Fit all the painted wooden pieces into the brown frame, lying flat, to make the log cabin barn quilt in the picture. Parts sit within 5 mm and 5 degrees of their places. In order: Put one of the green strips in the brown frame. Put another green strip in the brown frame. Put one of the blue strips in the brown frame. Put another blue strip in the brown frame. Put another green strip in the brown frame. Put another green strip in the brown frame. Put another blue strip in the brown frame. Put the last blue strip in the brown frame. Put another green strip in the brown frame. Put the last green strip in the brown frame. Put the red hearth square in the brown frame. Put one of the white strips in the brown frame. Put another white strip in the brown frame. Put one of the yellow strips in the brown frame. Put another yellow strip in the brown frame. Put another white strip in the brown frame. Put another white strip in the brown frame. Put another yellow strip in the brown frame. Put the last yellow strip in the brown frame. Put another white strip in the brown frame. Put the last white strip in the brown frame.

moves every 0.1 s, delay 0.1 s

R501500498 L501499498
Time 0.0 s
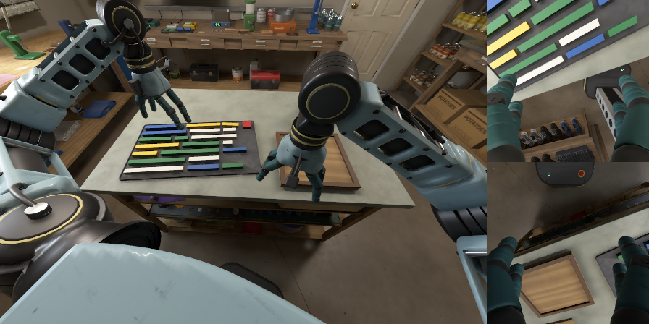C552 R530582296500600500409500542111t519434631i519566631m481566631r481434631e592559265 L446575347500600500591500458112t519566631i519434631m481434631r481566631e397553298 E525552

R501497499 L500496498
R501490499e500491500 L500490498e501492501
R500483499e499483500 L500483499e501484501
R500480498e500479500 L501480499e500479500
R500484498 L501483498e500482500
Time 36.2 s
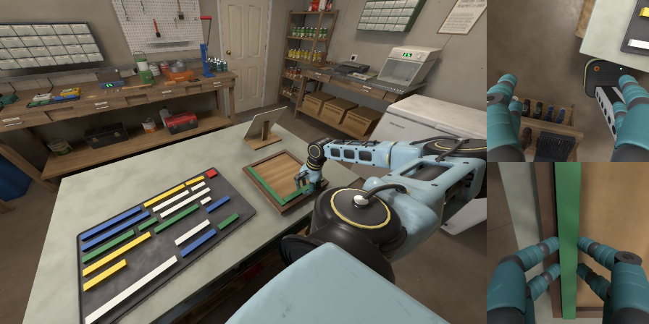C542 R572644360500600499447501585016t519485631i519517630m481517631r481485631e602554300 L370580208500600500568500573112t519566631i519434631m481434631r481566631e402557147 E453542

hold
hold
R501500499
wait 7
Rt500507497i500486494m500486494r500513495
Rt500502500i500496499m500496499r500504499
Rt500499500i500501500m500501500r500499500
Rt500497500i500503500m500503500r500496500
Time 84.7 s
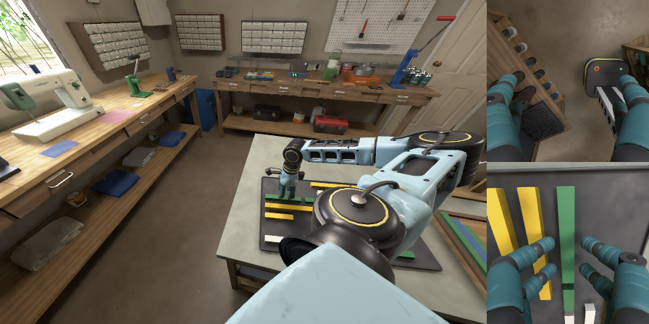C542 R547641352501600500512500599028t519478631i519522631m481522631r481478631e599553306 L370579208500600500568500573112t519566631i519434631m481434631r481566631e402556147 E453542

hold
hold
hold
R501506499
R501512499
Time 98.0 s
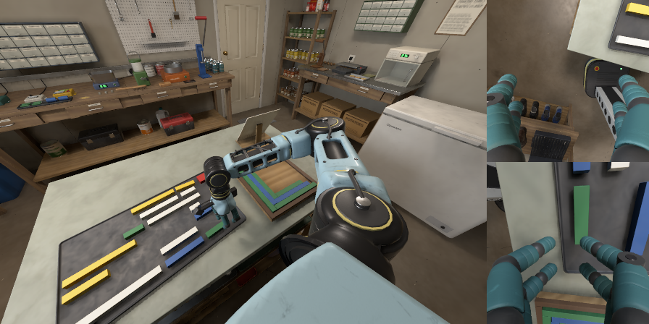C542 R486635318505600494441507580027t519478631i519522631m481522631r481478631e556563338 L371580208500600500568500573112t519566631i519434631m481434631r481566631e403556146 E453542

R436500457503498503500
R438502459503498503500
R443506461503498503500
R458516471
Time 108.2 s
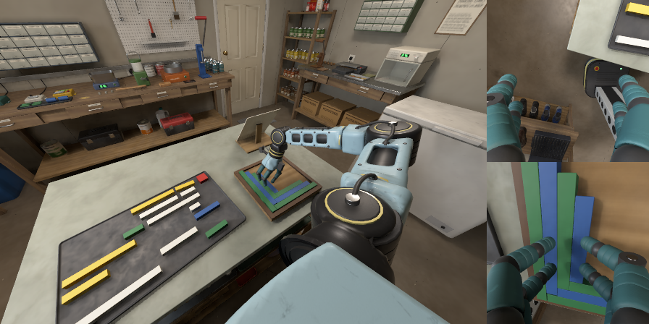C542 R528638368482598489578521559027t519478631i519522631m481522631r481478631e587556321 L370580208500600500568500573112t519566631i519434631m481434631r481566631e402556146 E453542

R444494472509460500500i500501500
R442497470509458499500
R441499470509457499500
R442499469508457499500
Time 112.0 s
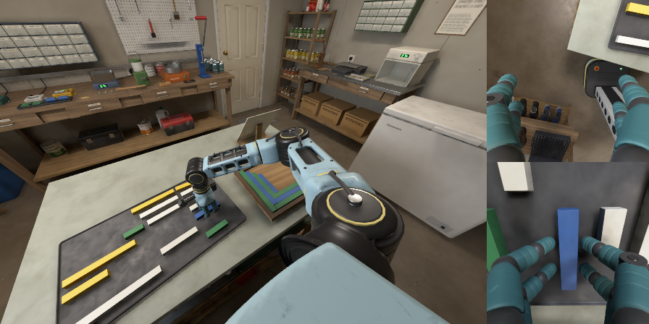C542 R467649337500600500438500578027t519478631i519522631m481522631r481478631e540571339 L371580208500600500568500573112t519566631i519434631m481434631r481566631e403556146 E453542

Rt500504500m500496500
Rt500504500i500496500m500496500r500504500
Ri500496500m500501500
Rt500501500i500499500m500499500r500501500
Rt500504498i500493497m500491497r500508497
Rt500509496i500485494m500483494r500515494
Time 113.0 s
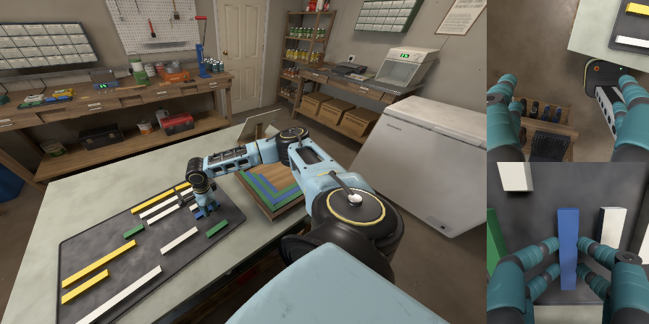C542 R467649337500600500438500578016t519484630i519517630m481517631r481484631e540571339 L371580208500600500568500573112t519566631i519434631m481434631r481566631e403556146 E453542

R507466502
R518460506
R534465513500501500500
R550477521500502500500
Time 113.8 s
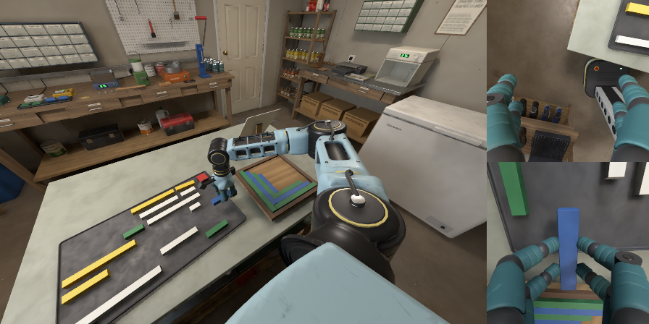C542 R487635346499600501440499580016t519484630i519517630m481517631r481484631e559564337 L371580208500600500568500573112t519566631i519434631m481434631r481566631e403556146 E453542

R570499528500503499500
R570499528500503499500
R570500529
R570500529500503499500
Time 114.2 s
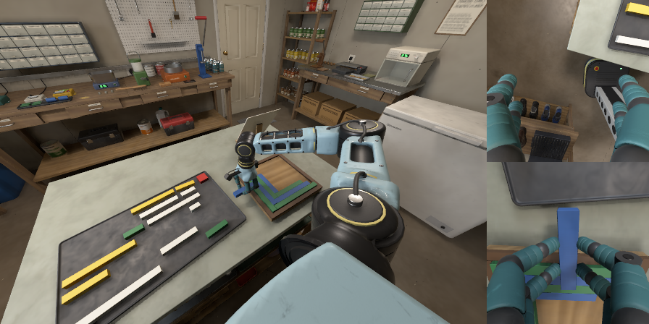C542 R509635355500600500442500582016t519484630i519517630m481517631r481484631e576560330 L371580208500600500568500573112t519566631i519434631m481434631r481566631e403556146 E453542

R570499529
R570499529500503500500
R570499528500503500500e525492477
R569499528501503500500e520495480
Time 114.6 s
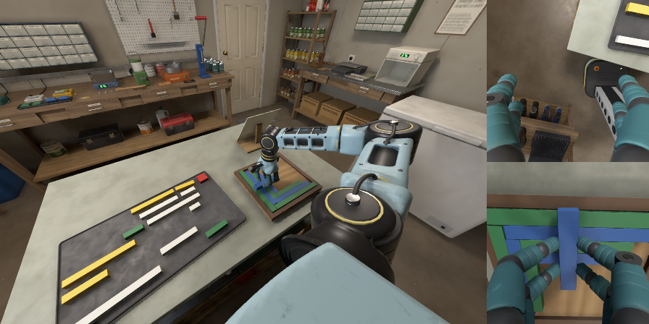C542 R530635365500600500445500583016t519484630i519517630m481517631r481484631e587556321 L370580208500600500568500573112t519566631i519434631m481434631r481566631e403556146 E453542

R561507525501503499500e514498485
R547519518
R529528511
R513528504
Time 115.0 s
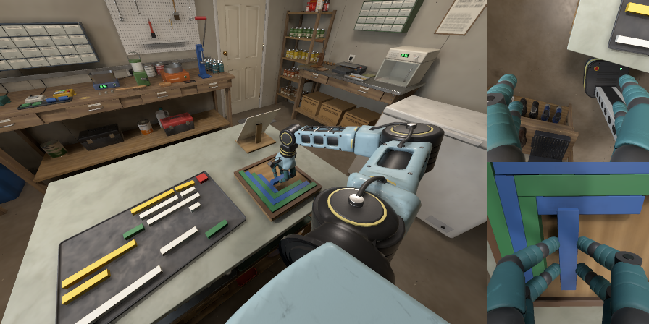C542 R548638372500600500447500585016t519484630i519517630m481517631r481484631e592555316 L370580208500600500568500573112t519566631i519434631m481434631r481566631e402556146 E453542

R503521500
R500512498
hold
hold
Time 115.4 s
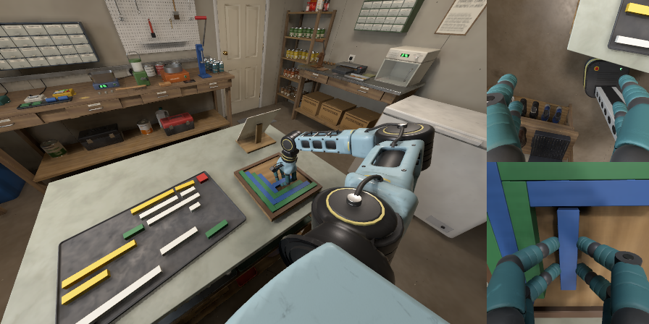C542 R550645373500600500447500585016t519484630i519517630m481517631r481484631e591556317 L370580208500600500568500573112t519566631i519434631m481434631r481566631e403556146 E453542

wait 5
R500499498
hold
hold
hold
Rt500508497i500487495m500486494r500514494
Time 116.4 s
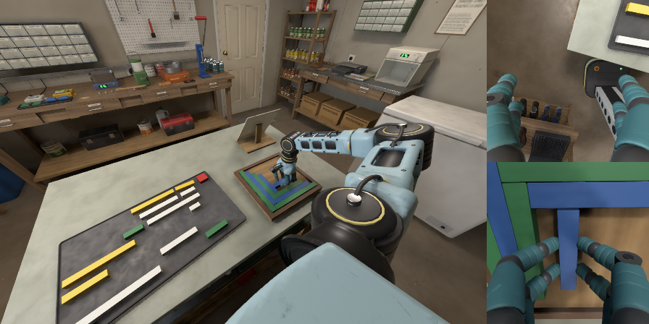C542 R550645372500600500447500585017t519484630i519518630m481517631r481484631e591556317 L370580208500600500568500573112t519566631i519434631m481434631r481566631e403556146 E453542

Rt500503499i500496498m500495498r500505498
Rt500499500i500501500m500501500r500499500
Rt500497500i500503500m500503500r500497500
Rt500497500i500503500m500503500r500497500
hold
Rt500498500i500501500r500497500
Rm500501500
R500499500498500499500t500498500i500501500m500501500
R499495501489500493500m500501500
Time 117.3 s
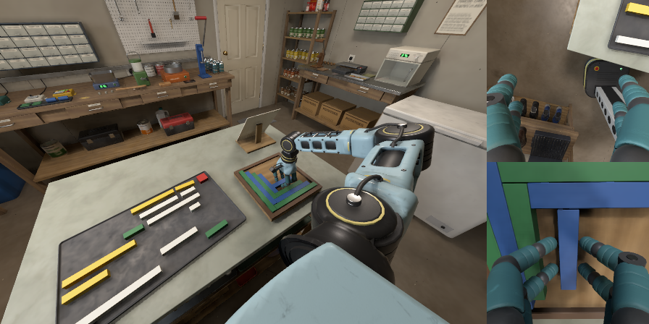C542 R550645372500600500447500585024t519480630i519521630m481521631r481479631e591556317 L370580208500600500568500573112t519566631i519434631m481434631r481566631e403556146 E453542

R498491502481500488500t500499501i500501501r500499500
R500491498481500488500t500499501
R503493492
R507497485
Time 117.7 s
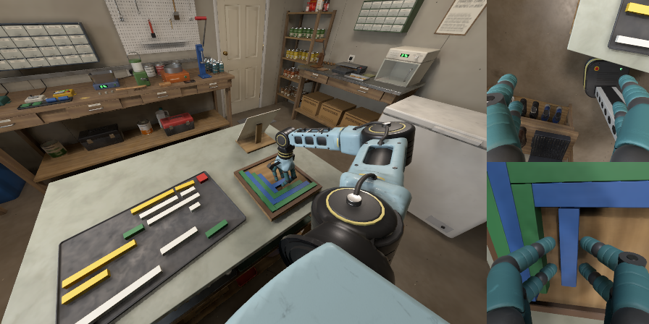C542 R550644373509599486448517584027t519478631i519522631m481522631r481478631e585558323 L370580208500600500568500573112t519566631i519434631m481434631r481566631e402557146 E453542

R510498481
R509499482
R505499486
hold
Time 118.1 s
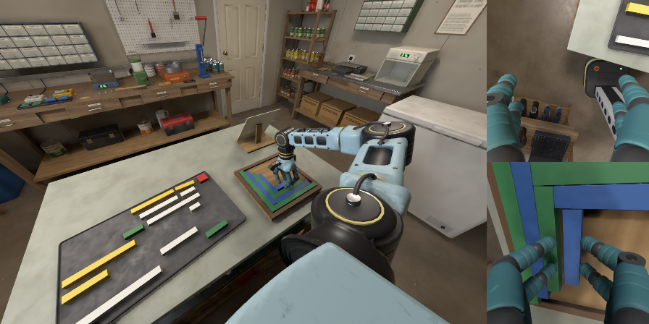C542 R552643368512597481448522583027t519478631i519522631m481522631r481478631e587557322 L371580208500600500568500573112t519566631i519434631m481434631r481566631e403556146 E453542

hold
hold
hold
hold
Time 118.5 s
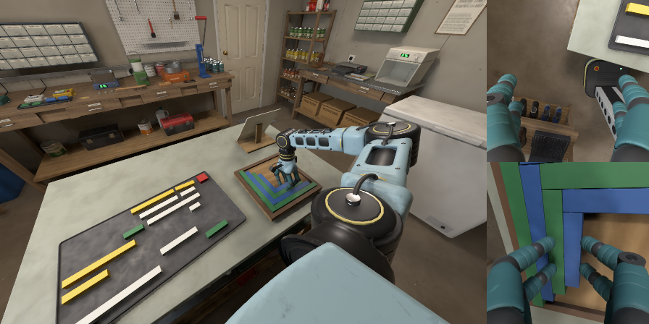C542 R552643366512597481448523583028t519478631i519522631m481522631r481478631e588557321 L370580208500600500568500573112t519566631i519434631m481434631r481566631e403556146 E453542

hold
R498489499i500500499
R493479497
R479475488501499501500
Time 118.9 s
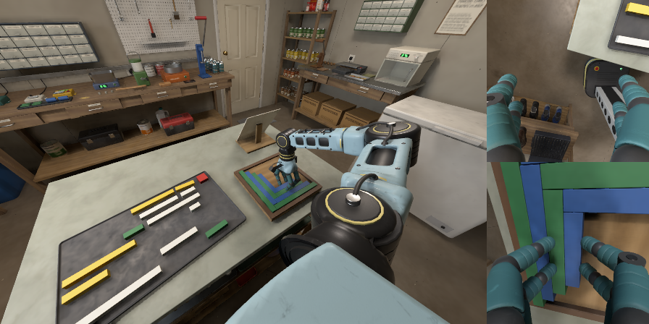C542 R552642366512597481448523583028t519478631i519522631m481522631r481478631e588557321 L370580208500600500568500573112t519566631i519434631m481434631r481566631e403556146 E453542

R464480477502498502500
R452488467503498503500
R445494462504498503500i500500501
R442497460504498504500
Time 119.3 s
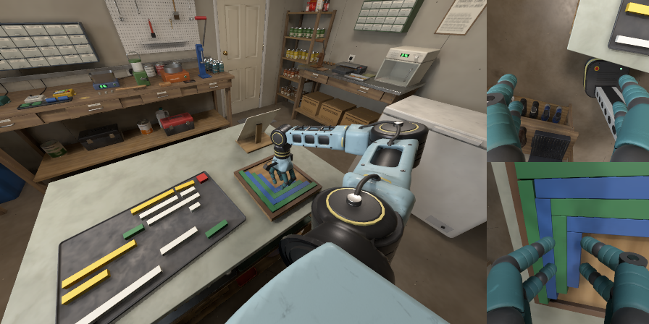C542 R543636361511598483447520582028t519478631i519522631m481522631r481478631e588556320 L370580208500600500568500573112t519566631i519434631m481434631r481566631e402556146 E453542

R442499459504498504500
R442499459504497504500
R442500459504497504500
R441500459504497504500
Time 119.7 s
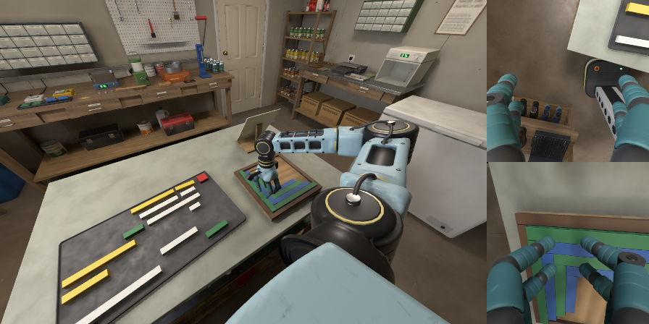C542 R525635349508599488444514582028t519478631i519522631m481522631r481478631e586557323 L370580208500600500568500573112t519566631i519434631m481434631r481566631e403556146 E453542

R441500459503498504500
R442500459503498504500e463510524
R442500459504498504500
R442499459504497504500
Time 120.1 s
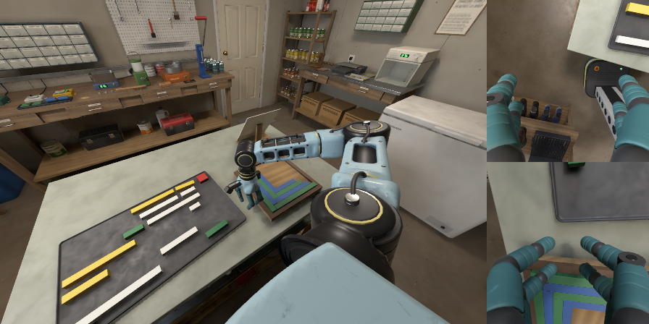C542 R507636337506600493442509581028t519478631i519522631m481522631r481478631e577561329 L370580208500600500568500573112t519566631i519434631m481434631r481566631e403556146 E453542

R443500459504497504500
R444503460504497503500
R449508463504498503500
R463517473
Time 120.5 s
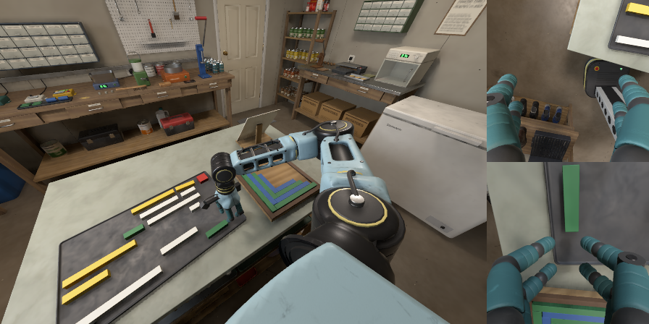C542 R488636324502600498439503579028t519478631i519522631m481522631r481478631e561564336 L371580208500600500568500573112t519566631i519434631m481434631r481566631e403556146 E453542

R479523484
R492520493
hold
R501505500500499501500
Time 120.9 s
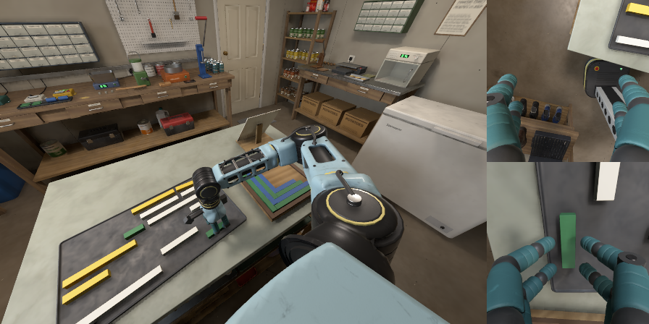C542 R479642318501600500438501579028t519478631i519522631m481522631r481478631e550569338 L371580208500600500568500573112t519566631i519434631m481434631r481566631e403556146 E453542

hold
hold
R501500500
hold
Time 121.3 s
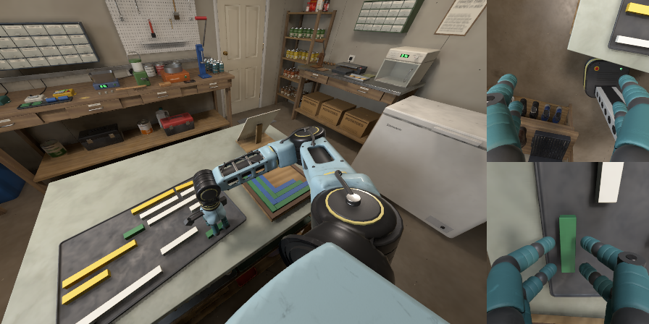C542 R479643318501600500438500578028t519478631i519522631m481522631r481478631e550570338 L371580208500600500568500573112t519566631i519434631m481434631r481566631e403556146 E453542

hold
hold
R502500500
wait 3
R501506500e498499501
R501512500500500501500
R501517500
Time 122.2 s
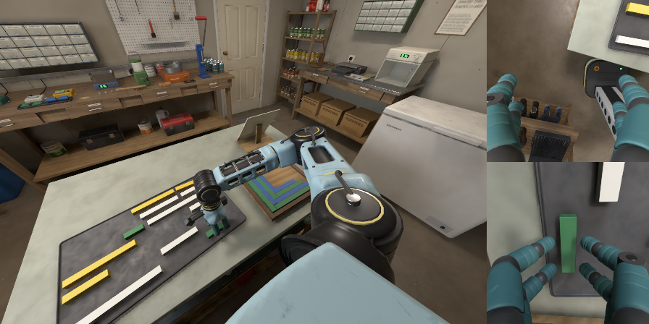C542 R479643318501600500438500578028t519478631i519522631m481522631r481478631e550570338 L371580208500600500568500573112t519566631i519434631m481434631r481566631e403556146 E453542

R501517500
R501513499
hold
hold
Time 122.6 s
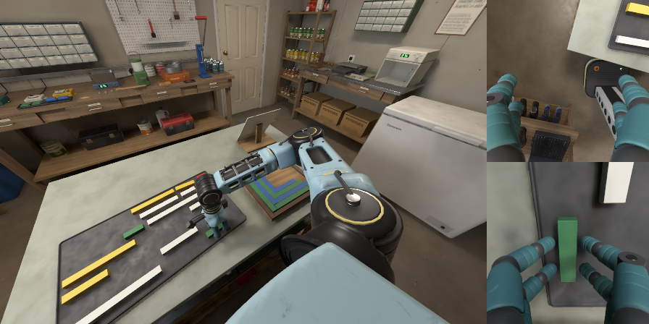C542 R479648318500600500438500578028t519478631i519522631m481522631r481478631e549571338 L371580208500600500568500573112t519566631i519434631m481434631r481566631e403556146 E453542

hold
hold
Rt500506500i500494500m500495500r500504500
hold
Rt500506500i500494500r500504500
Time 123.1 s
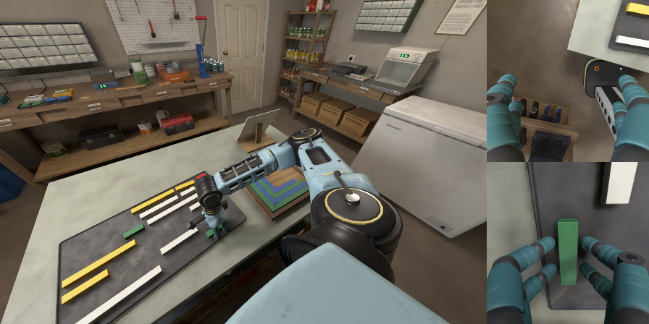C542 R479649318500600500438500578026t519479631i519521632m481521631r481478631e549571338 L371580208500600500568500573112t519566631i519434631m481434631r481566631e403556146 E453542

Rt500501499i500496499m500495500r500504500
Rt500503499i500495498m500497499r500502499
Rt500508497i500488496m500490497r500509497
Rt500513495i500482492m500484493r500516493
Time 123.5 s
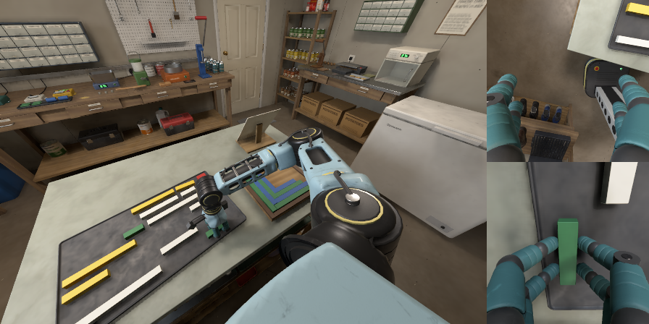C542 R479649318500600500438500578019t519482631i519517632m481517631r481482631e549571338 L371580208500600500568500573112t519566631i519434631m481434631r481566631e403556146 E453542

Rt500514494i500480491m500482492r500519492
R501497500t500513495i500480491r500518493
R501486500r500517493
R502474501
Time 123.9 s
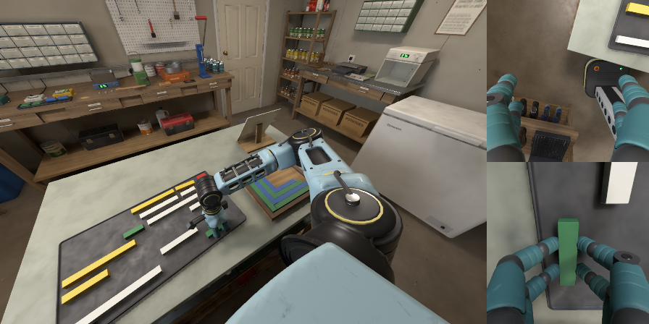C542 R479649318500600500438500578016t519484630i519516631m481516631r481483630e549571338 L371580208500600500568500573112t519566631i519434631m481434631r481566631e403556146 E453542

R508463507500495500500
R517460515500489500500
R530469528500480500500
R541482538500473500500
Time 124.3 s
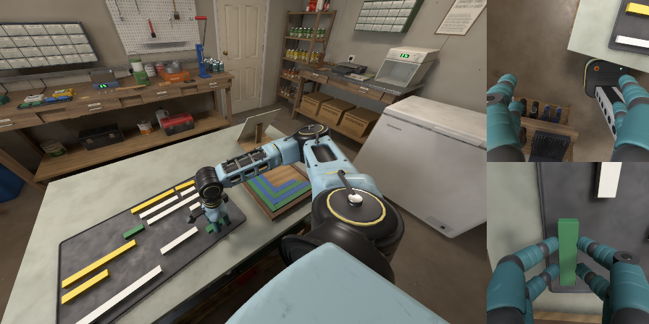C542 R481640320499600500435500576016t519484630i519516631m481516631r481483630e553567338 L371580208500600500568500573112t519566631i519434631m481434631r481566631e403556146 E453542

R549493545500468500500
R552498548500466499500
R553500549500466499500
R553500549501465499500
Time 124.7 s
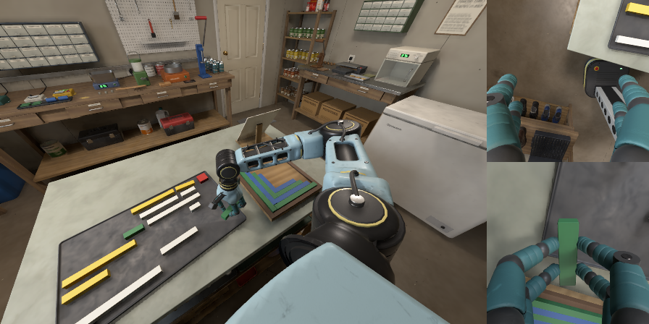C542 R493635332499600500415499552016t519484630i519516631m481516631r481483630e569562334 L371580208500600500568500573112t519566631i519434631m481434631r481566631e403556146 E453542

R553500549501465500500
R553499549501465500500
R553499549501465500500
R553500549501465499500
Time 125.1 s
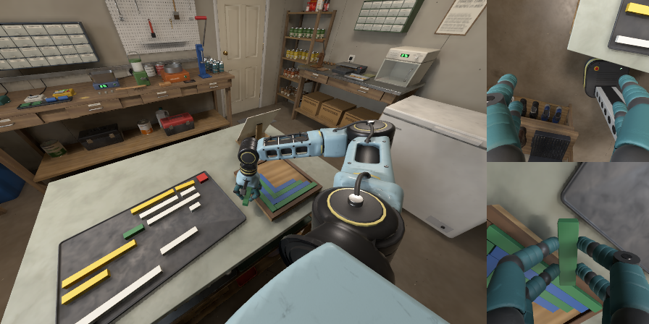C542 R510635348499600500402499517016t519484630i519516631m481516631r481483630e581559327 L371580208500600500568500573112t519566631i519434631m481434631r481566631e403556146 E453542

R553500549501465499500
R553500549501465499500
R553500549501465500500
R550503546501466500500
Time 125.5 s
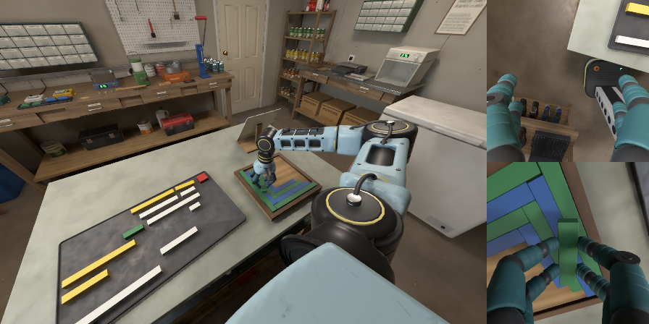C542 R526636363499600500402499480016t519484630i519516631m481516631r481483630e586557322 L370580208500600500568500573112t519566631i519434631m481434631r481566631e403556146 E453542

R540514536501473499500
R527525524501482499500
R515529510501490499500
R508525502
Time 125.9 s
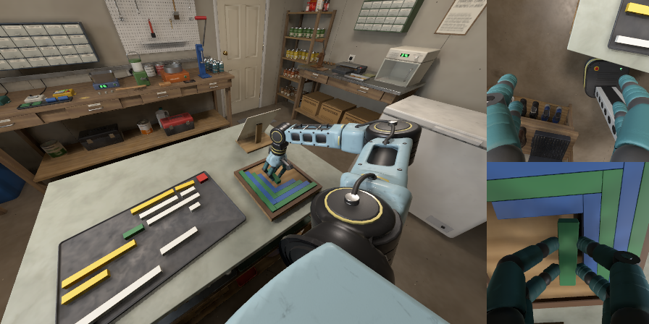C542 R539639376499600499413499451016t519484630i519516631m481516631r481483630e586557322 L370580208500600500568500573112t519566631i519434631m481434631r481566631e402556146 E453542

R503516497
R502508497
hold
hold
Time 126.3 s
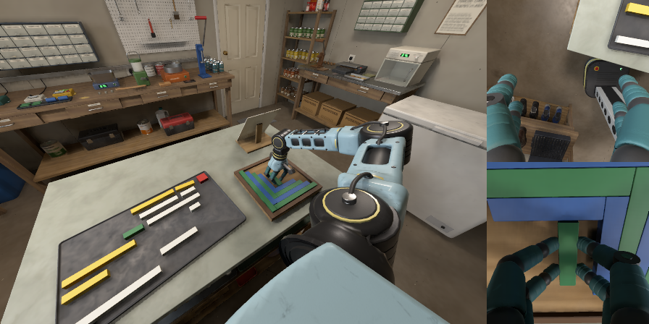C542 R541645376500600500415500447016t519484630i519516631m481516631r481483630e586558323 L370580208500600500568500573112t519566631i519434631m481434631r481566631e403556146 E453542

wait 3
R499500499
hold
hold
R500500499
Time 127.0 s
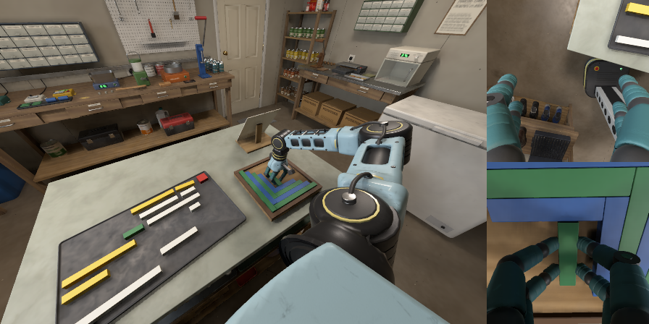C542 R541646376500600500415500447016t519484630i519516631m481516630r481483630e585558323 L370580208500600500568500573112t519566631i519434631m481434631r481566631e402556146 E453542

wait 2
Rt500506498i500490496m500491496r500509497
Rt501500500i500500501m500501500r500501500
Rt500498500i500502500m500502500r500498500
Rt500496500i500504500m500504500r500496500
hold
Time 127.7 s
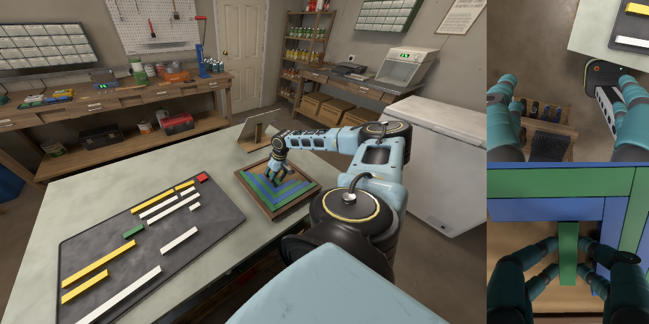C542 R541646376500600500415500447020t519482631i519518632m481518631r481482630e585558323 L370580208500600500568500573112t519566631i519434631m481434631r481566631e403556146 E453542

Rm500502500
Ri500502500m500502500
Rt500499500
R502497499496500506500r500499501
R503492500490500516500
R502490500488500520500
